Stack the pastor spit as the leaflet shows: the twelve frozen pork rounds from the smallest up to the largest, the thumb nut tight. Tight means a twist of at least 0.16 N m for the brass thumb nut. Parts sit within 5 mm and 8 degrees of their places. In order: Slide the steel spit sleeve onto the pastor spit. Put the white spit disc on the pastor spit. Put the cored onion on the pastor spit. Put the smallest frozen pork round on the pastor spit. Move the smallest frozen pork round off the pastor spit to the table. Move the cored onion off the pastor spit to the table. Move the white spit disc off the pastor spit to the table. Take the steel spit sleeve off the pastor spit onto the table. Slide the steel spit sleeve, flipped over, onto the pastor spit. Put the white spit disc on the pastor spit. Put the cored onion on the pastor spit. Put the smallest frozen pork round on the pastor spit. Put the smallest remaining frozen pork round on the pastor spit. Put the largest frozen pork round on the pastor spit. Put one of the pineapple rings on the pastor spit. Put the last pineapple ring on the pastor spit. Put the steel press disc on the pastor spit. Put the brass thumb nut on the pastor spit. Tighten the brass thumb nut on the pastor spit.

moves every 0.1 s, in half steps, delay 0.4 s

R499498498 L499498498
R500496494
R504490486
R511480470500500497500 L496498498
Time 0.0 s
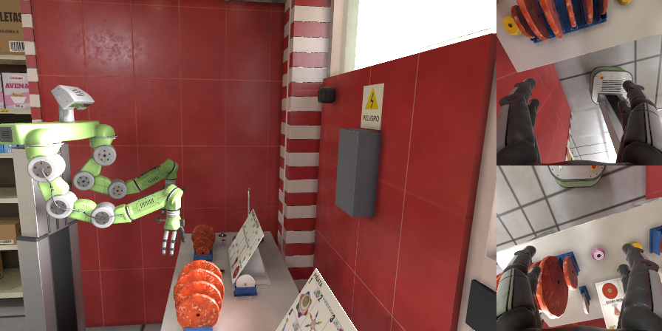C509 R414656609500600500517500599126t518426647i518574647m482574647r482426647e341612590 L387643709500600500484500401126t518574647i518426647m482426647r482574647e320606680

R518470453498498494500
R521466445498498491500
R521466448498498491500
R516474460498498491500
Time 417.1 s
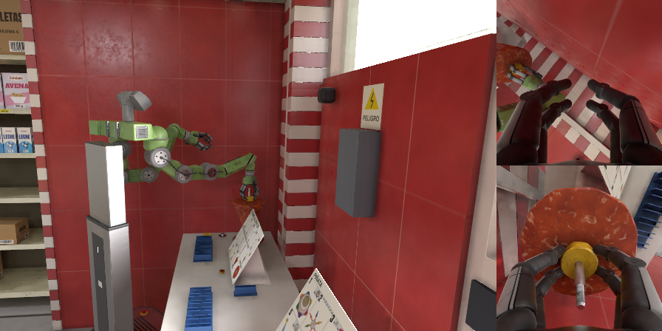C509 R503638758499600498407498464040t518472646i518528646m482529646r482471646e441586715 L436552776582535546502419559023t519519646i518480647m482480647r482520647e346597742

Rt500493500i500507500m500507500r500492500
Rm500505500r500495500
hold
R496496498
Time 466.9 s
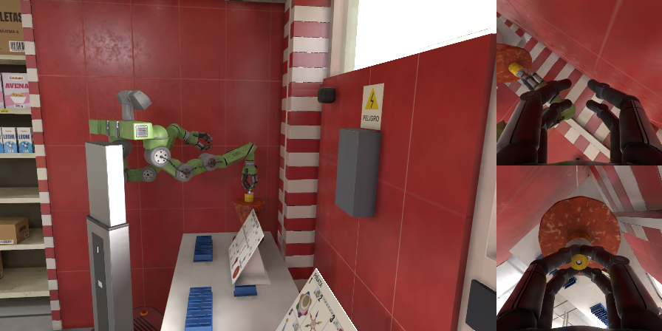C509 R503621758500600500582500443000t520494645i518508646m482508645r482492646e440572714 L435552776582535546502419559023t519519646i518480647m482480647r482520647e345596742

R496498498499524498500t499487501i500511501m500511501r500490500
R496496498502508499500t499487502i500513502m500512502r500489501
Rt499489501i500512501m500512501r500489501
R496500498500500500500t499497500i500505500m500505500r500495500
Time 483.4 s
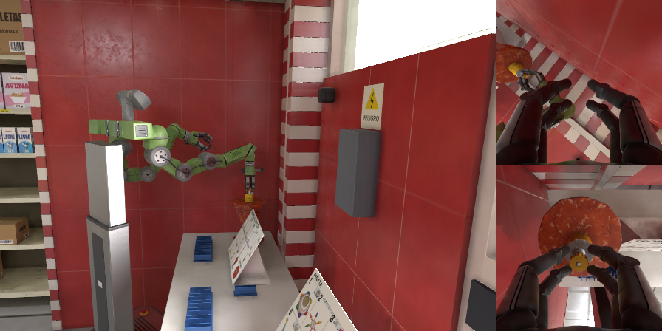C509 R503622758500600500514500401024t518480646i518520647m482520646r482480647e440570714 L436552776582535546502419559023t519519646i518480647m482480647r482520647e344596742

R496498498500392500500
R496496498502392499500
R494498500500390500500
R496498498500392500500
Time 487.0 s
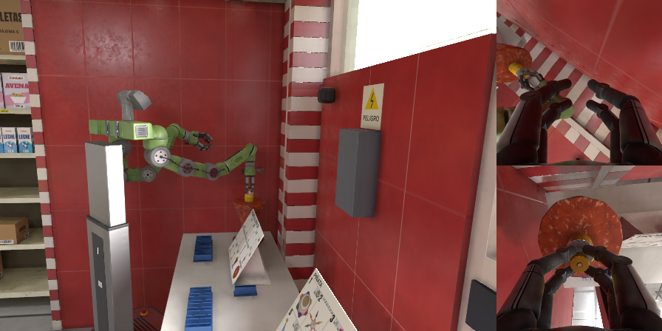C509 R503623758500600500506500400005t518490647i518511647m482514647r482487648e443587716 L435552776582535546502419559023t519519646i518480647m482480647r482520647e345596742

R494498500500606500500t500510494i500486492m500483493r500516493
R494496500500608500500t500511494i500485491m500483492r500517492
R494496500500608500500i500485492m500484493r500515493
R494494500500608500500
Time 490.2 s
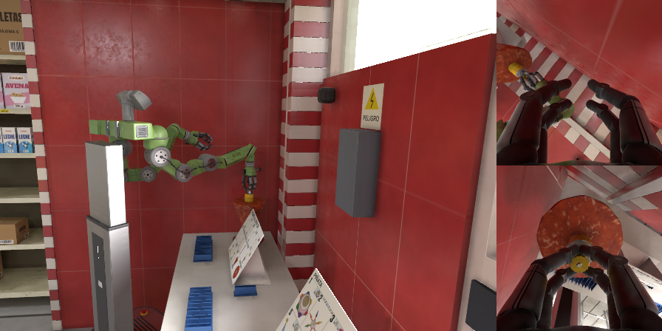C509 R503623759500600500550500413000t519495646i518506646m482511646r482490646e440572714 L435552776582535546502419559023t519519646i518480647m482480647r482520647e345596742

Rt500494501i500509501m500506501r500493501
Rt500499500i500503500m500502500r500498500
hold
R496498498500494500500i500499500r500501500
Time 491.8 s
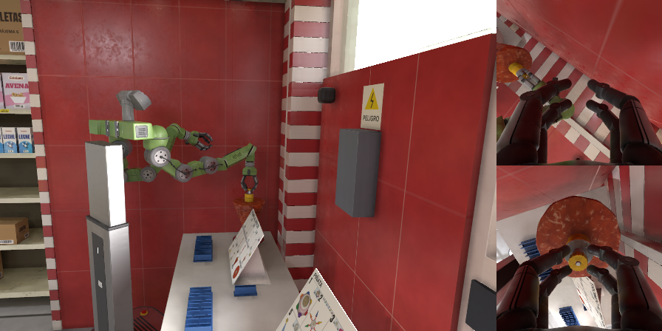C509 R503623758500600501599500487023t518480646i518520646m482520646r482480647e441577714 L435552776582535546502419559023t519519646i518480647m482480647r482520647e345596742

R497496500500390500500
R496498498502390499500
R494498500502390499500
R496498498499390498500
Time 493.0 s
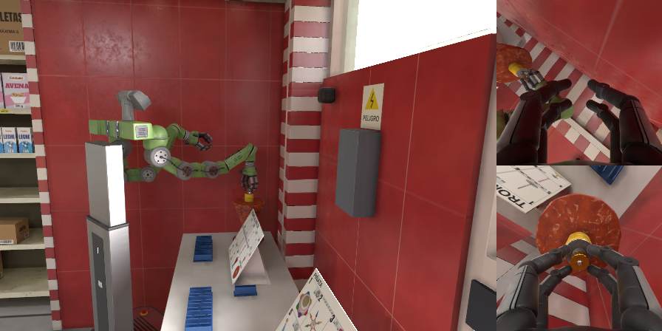C509 R503623758499600501425499566023t518480646i518520646m482520646r482480647e443584716 L435552776582535546502419559023t519519646i518480647m482480647r482520647e345596742

Rt500504500i500496500m500495500r500505500
Rt500504500i500498500m500495500r500505500
R496498498500500500500t500504500i500501500m500495500r500505500
R496498498500508500500t500499500m500494500r500501500
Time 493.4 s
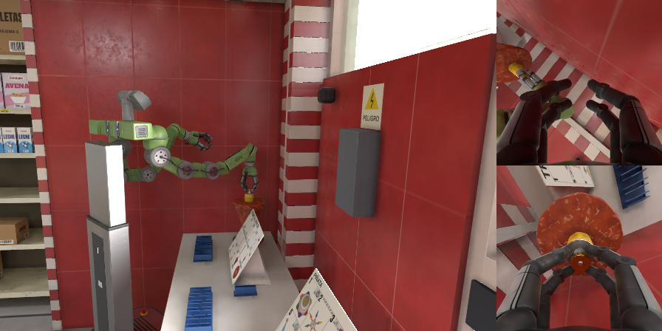C509 R503623758499600500404499528015t518485646i518516646m482515646r482485647e443585716 L435552776582535546502419559023t519519646i518480647m482480647r482520647e345596742

R496498498500546500500m500493499
R496498498500586500500t500507497i500490496m500489495r500511495
R496498498500606500500t500521490i500473487m500473484r500528485
R496496498500610500500t500532481i500460473m500462471r500540471
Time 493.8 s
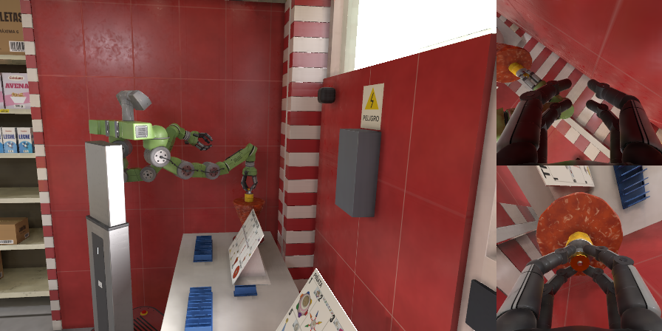C509 R503623758500600500404499528009t518488647i518514647m482512647r482490647e443585716 L435552776582535546502419559023t519519646i518480647m482480647r482520647e345596742

R494494500500610500500t500532479i500457469m500459467r500539469
R496494498500610500500t498527481m500458466r500540467
R496492498501610502500t498523484m500459467r500540468
R496492498501610502500i500461471
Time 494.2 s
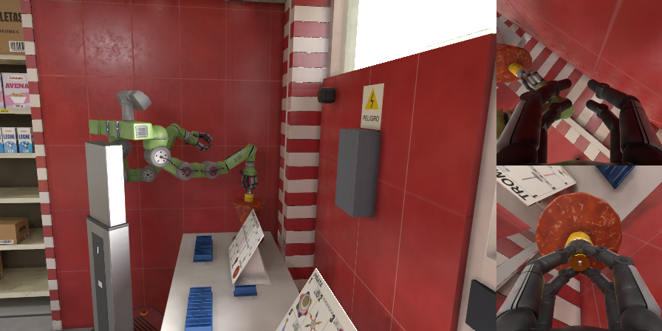C509 R503623758500600501431499573006t519490646i518512646m482507646r482495645e442583715 L435552776582535546502419559023t519519646i518480647m482480647r482520647e345596742

R496492498500610500500
R496492498500610500500
R496492498501610502500
R496492498501610502500
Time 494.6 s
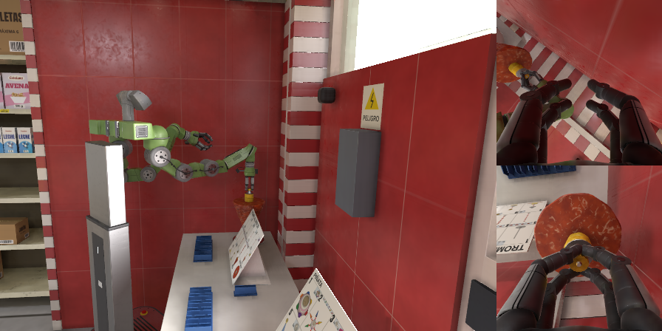C509 R503624758500600501506499600000t521498643i518508644m482506645r482496645e441580715 L436552776582535546502419559023t519519646i518480647m482480647r482520647e345596742

R496492498501612502500
R494492500500612500500
R494492500500610500500t498523484
R492492499501610502500i500463472m500458467
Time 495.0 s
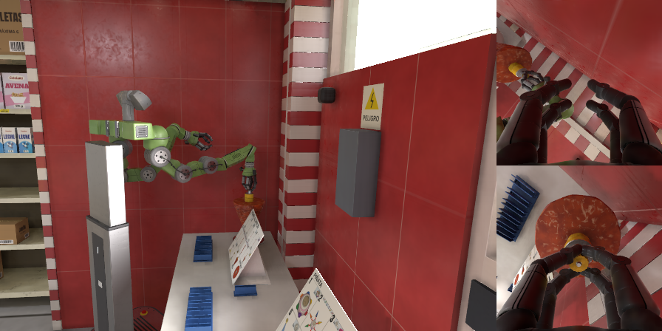C509 R503624758500600501577499564000t521498643i518508644m482506645r482496645e440575714 L436552776582535546502419559023t519519646i518480647m482480647r482520647e345596742

R491494502501612502500
R491494502500612500500t498491506i500504502m500499501r500497503
R490494506500612500500t498493506m500497501
R491498508500606500500t498495505
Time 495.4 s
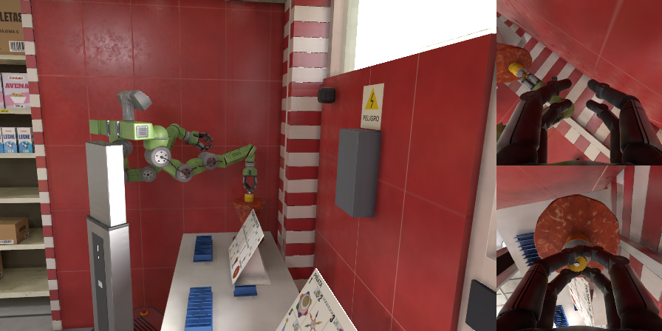C509 R503624758501600500600499498000t520501641i518506644m482506645r482497644e439569713 L436552776582535546502419559023t519519646i518480647m482480647r482520647e345596742

R495502507500582500500t498505498i500483493m500481491r500514493
R497502503500552500500t499519488i500465480m500464477r500531479
R498502501501526502500t499529478i500454465m500451460r500540464
Rr500539465
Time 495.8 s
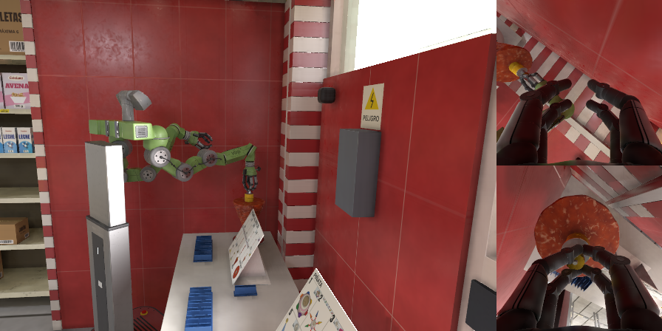C509 R503623757501600500559500419000t520498644i518511647m482510648r482497646e439565713 L435552775582535546502419559023t519519646i518480647m482480647r482520647e345596742

R497500503t499527480i500457466m500452461r500540466
Rr500539467
Rt499526482i500457467m500453462r500538468
R497500503500500500500t499517489i500467478m500463474r500527480e503508503
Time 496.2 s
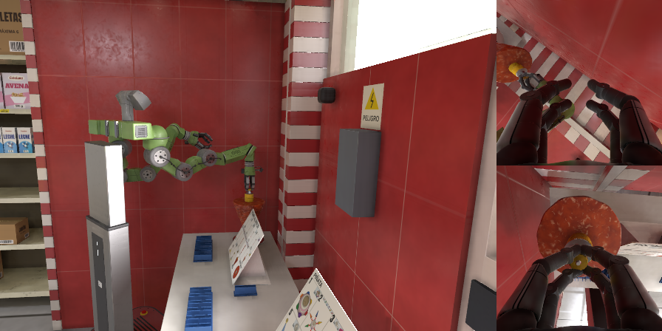C509 R503623758500600500520500402000t520498644i518507646m482509648r482500645e439565713 L435552776582535546502419559023t519519646i518480647m482480647r482520647e345596742

R497500503500502500500t499498498i500491494m500488491r500502496
R497500503500502500500t499484502i500510500m500508498r500482502
R497500503500502500500t499484502i500513501m500510499r500481503
Rt499486503r500481504
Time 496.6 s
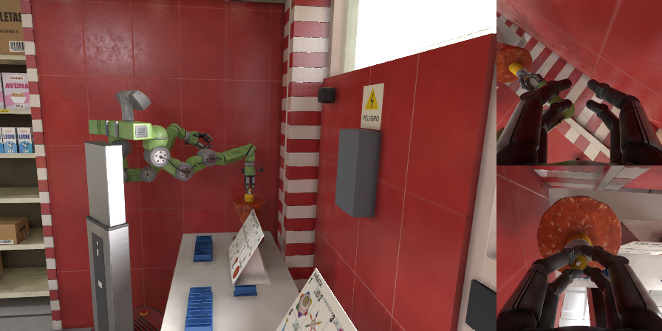C509 R503623758500600500518500402000t519499644i518507646m482509648r482501644e439565713 L435552776582535546502419559023t519519646i518480647m482480647r482520647e345596742

R497498505500494500500t499492502r500480505
R498500504500460500500r500484503
R497502500500422500500t500500501m500501500r500496500
R497500497500402500500t500501500r500502500
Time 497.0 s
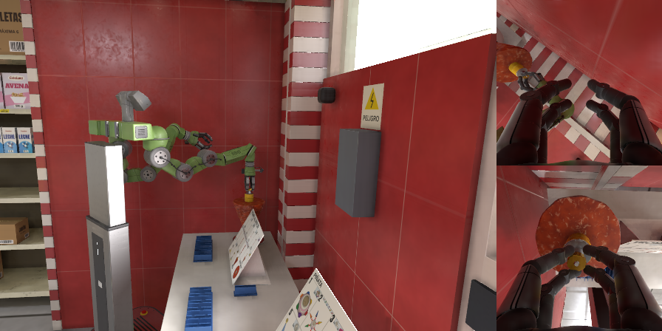C509 R503623757500600500516500401011t519486645i518513645m482514646r482496643e439566713 L435552776582535546502419559023t519519646i518480647m482480647r482520647e345596742

R495496497502398499500r500504499
R493496498502398499500t500501499r500503500
R493498498499398498500
R496498501499400498500r500501500
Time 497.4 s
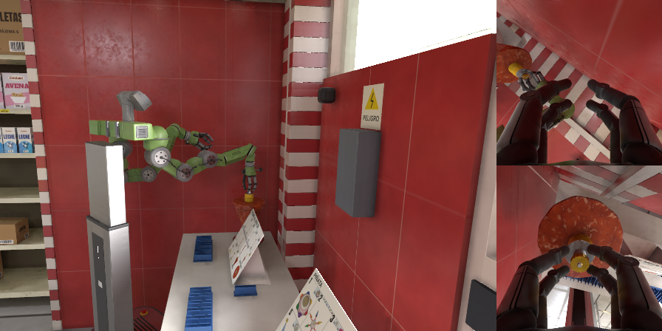C509 R503623759500600500552500415024t518479647i518520646m482519647r482476647e440568714 L436552777582535546502419559023t519519646i518480647m482480647r482520647e345596742

R497500500500400500500
R497500500500398500500
R496498498502398499500
R496498498502400499500
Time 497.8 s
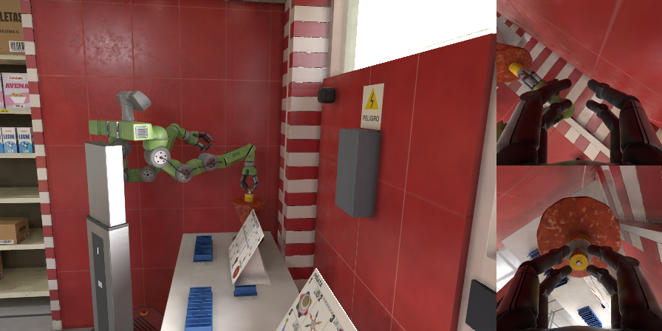C509 R503623758501600500596500474023t518480646i518520646m482519647r482480647e440572714 L435552776582535546502419559023t519519646i518480647m482480647r482520647e345596742

R496498498500404500500t500502500i500498500m500497500r500503500
R497498500500424500500t500504500i500496500m500495500r500505500
R497500500499450498500t500504500i500496500m500495500r500505500
R496500501500476500500t500504500i500496500m500495500r500505500
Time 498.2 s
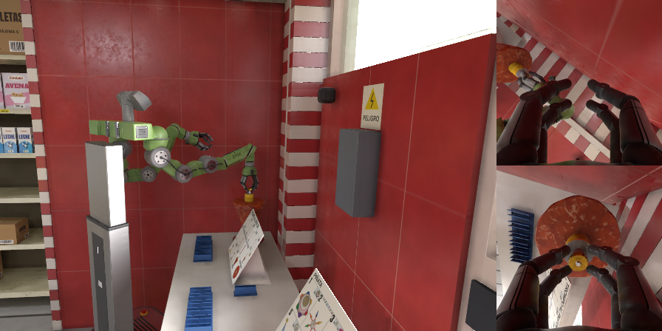C509 R503623759500600501593499538023t518481646i518520646m482519647r482480647e440575714 L436552776582535546502419559023t519519646i518480647m482480647r482520647e345596742

R496498501500492500500t500504500i500496500m500495500r500505500
R496496498t500504500i500496500m500495500r500505500
Rt500499500i500496500m500495500r500506500
Ri500496500m500495500r500503500
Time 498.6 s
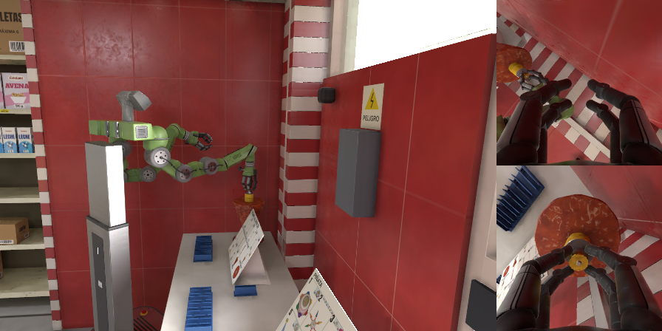C509 R503623758500600501556499583016t518484646i518516646m482515647r482485647e441578714 L435552776582535546502419559023t519519646i518480647m482480647r482520647e345596742

R497498500500508500500t500507497i500492497m500492496r500509496
R496498498500544500500t500518492i500478488m500478487r500523487
R494496500500582500500t500525487i500468480m500469479r500533478
R496496498500602500500t500523488r500531480
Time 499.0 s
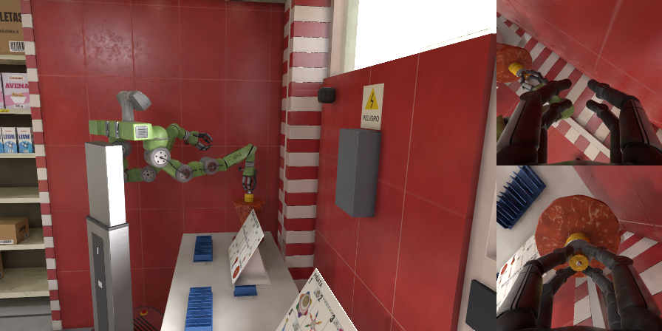C509 R503623758500600501555499583011t518485647i518513647m482510647r482489647e441578714 L435552776582535546502419559023t519519646i518480647m482480647r482520647e345596742

R496494498500606500500t499521488i500471481m500469479r500531479
R493492498500608500500t499523486i500470478m500465475r500533476
R494492500500610500500t498527483i500469475m500460470r500534473
R494490500502610499500t499529481i500470475m500456466r500531473
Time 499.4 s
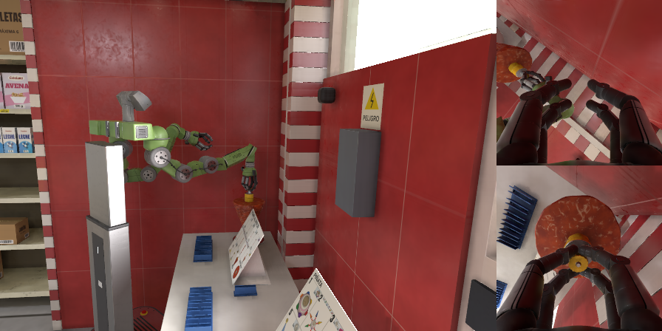C509 R503624759500600501583500555000t520492644i518505644m482506644r482495644e440576714 L436552776582535546502419559023t519519646i518480647m482480647r482520647e345596742

R496488501499610498500m500453465r500529475
R496488501499610498500t500532480i500474477m500451464r500526476
R496488501500610500500
R494488502498612501500t499533480i500474477r500525475
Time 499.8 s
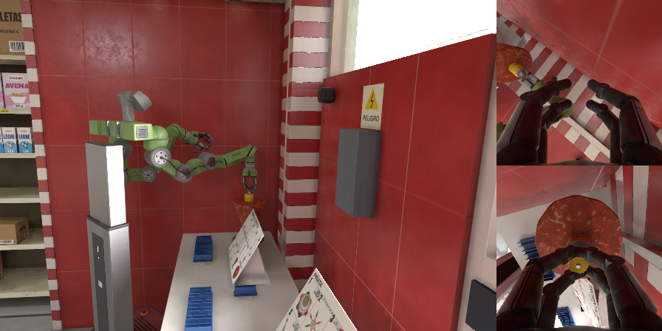C509 R503624758499600501598501481000t519489645i518497641m482512647r482505641e440570714 L436552776582535546502419559023t519519646i518480647m482480647r482520647e345596742

R494490502498608501500
R497490503498584501500m500449462r500525475
R498490501498558501500t500533480
R498490501498534501500i500475476r500522477
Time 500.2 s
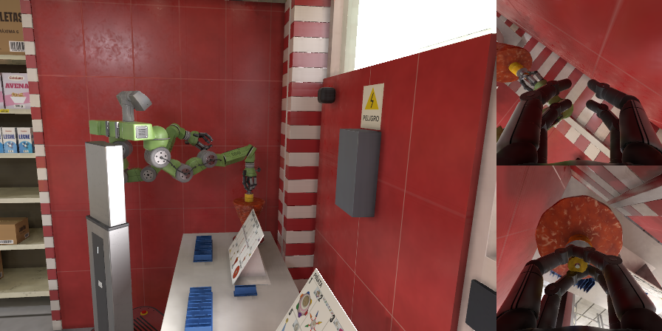C509 R503624758500600502565501424000t519490645i518494641m482515648r482508641e439567713 L436552776582535546502419559023t519519646i518480647m482480647r482520647e345596742

Rm500444459r500518482
Ri500472476m500446460r500517487
Rt499532480r500517489
Rt499502501i500507506m500493498r500483514
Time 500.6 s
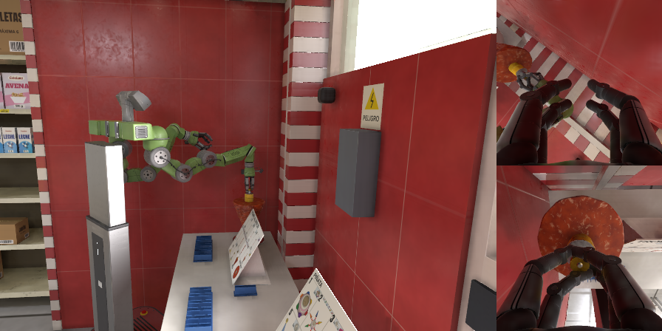C509 R503623759502600502510501401000t519489646i518496641m482518649r482514634e439567713 L435552776582535546502419559023t519519646i518480647m482480647r482520647e345596742

R494500500t499503501
Rt500495500i500518505m500499497r500471513
Rt500491498i500523503m500503496r500462511
Rt500485499i500526502m500508497r500451509
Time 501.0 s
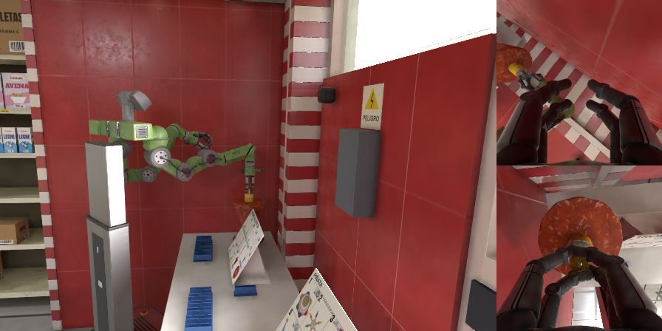C509 R503623758500600501506501400000t519490646i518497641m482516649r482513633e439566713 L436552776582535546502419559023t519519646i518480647m482480647r482520647e345596742

Rt500481500i500523501m500515499r500441508
Ri500514501r500438506
Rt500494500i500507500r500444502
Rr500498500
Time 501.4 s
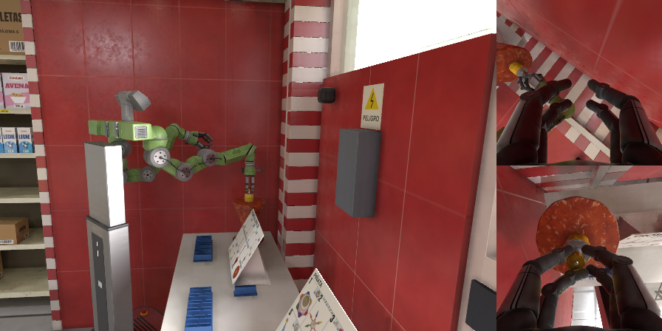C509 R503622757500600500506500400017t519482646i518515646m482519647r482504637e440565713 L435552775582535546502419559023t519519646i518480647m482480647r482520647e345596742

Rr500519502
Rr500523503
Rr500514501
hold
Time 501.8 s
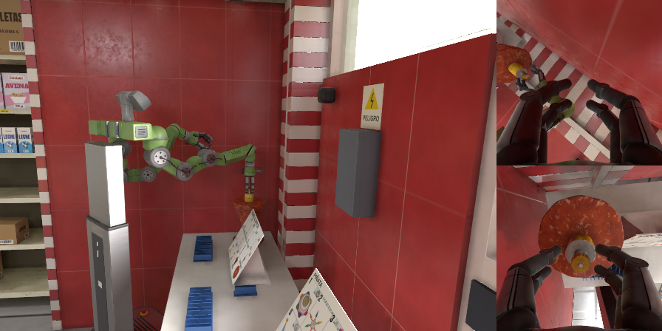C509 R503624759500600500506500400050t519466647i518532647m482533647r482442644e440566714 L436553777582535546502419559023t519519646i518480647m482480647r482520647e345596742

hold
hold
hold
hold
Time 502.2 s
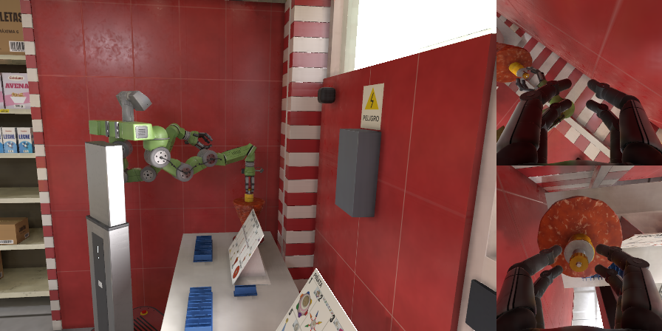C509 R503623758500600500506500400050t519467647i518533647m482533647r482465647e439566714 L435552776582535546502419559023t519519646i518480647m482480647r482520647e345596742

hold
R495492497500498500500
R493486498500494500500e504504505
R494480500500484500500
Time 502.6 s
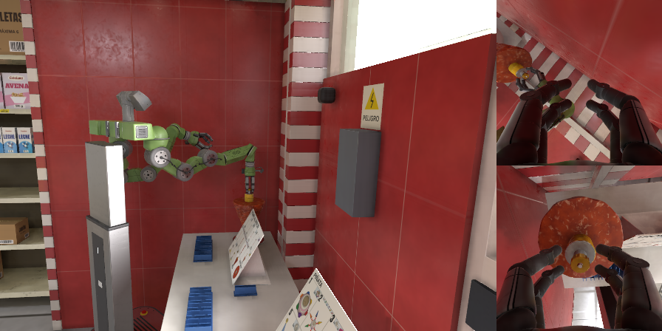C509 R503623759500600500506500400050t519467647i518533647m482533647r482467647e440566714 L436552776582535546502419559023t519519646i518480647m482480647r482520647e345596742

R497480500500474500500
R495476497500468500500
R485480492499464498500
R476484484499464498500
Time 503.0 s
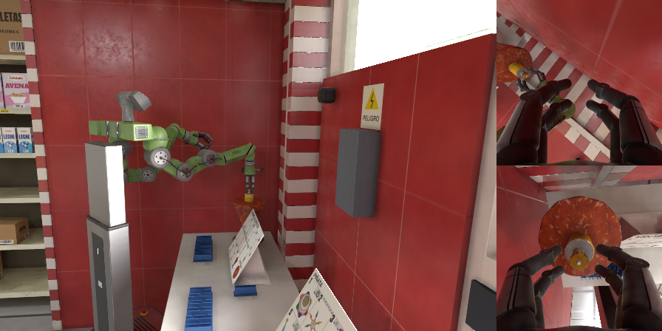C509 R503622758500600500509500400050t519467647i518533647m482533647r482467647e440566714 L435552776582535546502419559023t519519646i518480647m482480647r482520647e345596742

R467486480500466500500
R464488476500468500500
R461490473500470500500
R458492473498472501500
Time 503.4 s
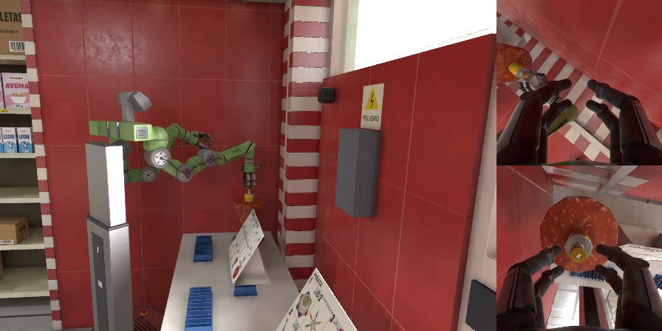C509 R502618757501600500533500406050t519467647i518533647m482533647r482467647e439566713 L436552776582535546502419559023t519519646i518480647m482480647r482520647e346597742

R457492471498474501500
R457494471498476501500
R456494470498480501500
R458496473500486503500
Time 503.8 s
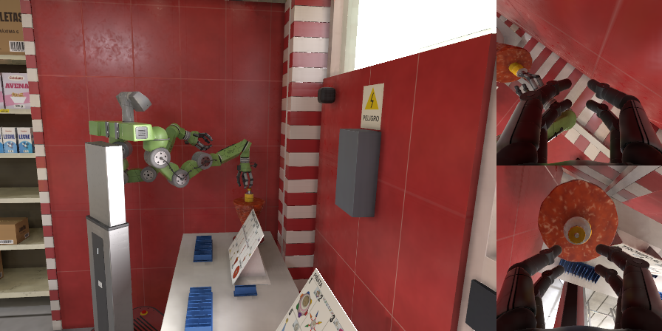C509 R495616753501600501552500415050t519467647i518533647m482533647r482467647e432569709 L435552776582535546502419559023t519519646i518480647m482480647r482520647e346597742

R466498479
R478498487498498501500
hold
hold
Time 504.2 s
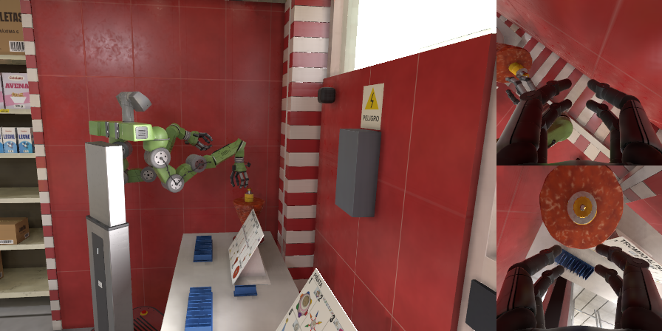C509 R487615747501600500566499425050t519467647i518533647m482533647r482467647e425572703 L435552776582535546502419559023t519519646i518480647m482480647r482520647e346597742

hold
hold
hold
hold
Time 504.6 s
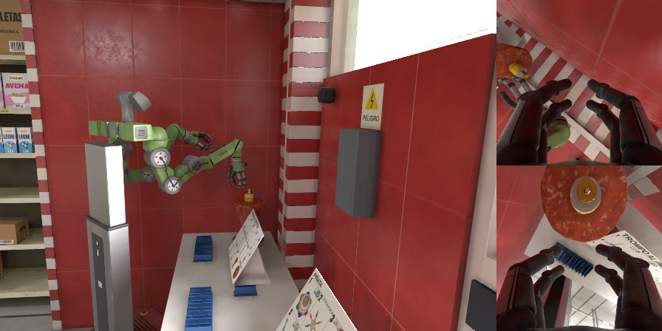C509 R482614744501600500569500427050t519467647i518533647m482533647r482467647e421574701 L435552776582535546502419559023t519519646i518480647m482480647r482520647e346597742

R496498498
hold
hold
hold
hold
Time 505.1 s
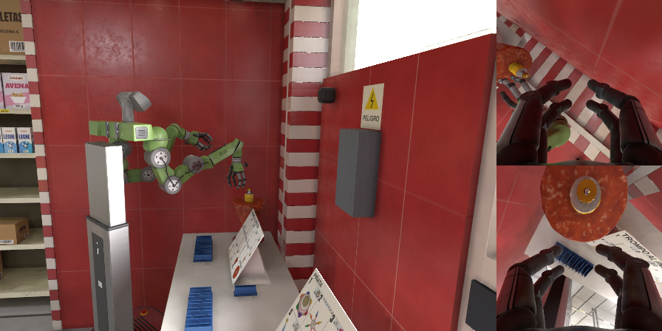C509 R482614744501600500569500427050t519467647i518533647m482533647r482467647e421573701 L435552776582535546502419559023t519519646i518480647m482480647r482520647e346597742

hold
hold
hold
hold
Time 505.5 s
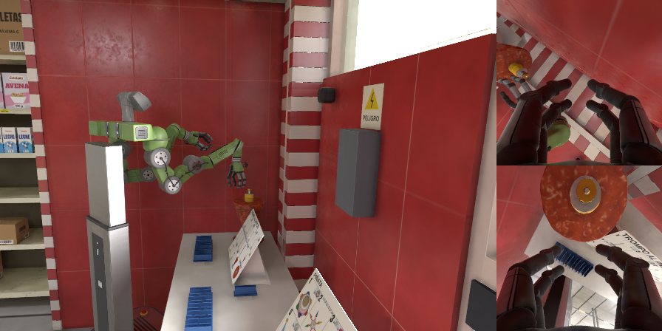C509 R482614744500600500569500427050t519467647i518533647m482533647r482467647e421573701 L435552776582535546502419559023t519519646i518480647m482480647r482520647e346597742

hold
hold
hold
hold
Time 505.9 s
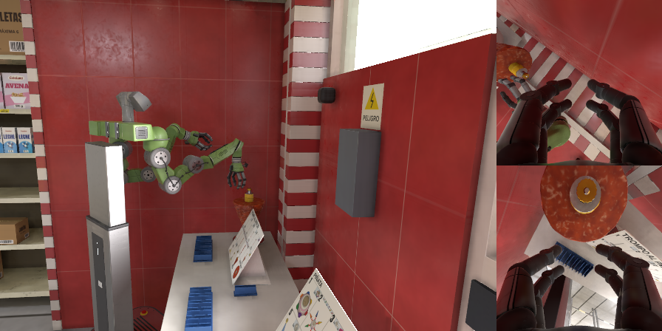C509 R482614744501600500569500427050t519467647i518533647m482533647r482467647e421573701 L435552776582535546502419559023t519519646i518480647m482480647r482520647e346597742

done
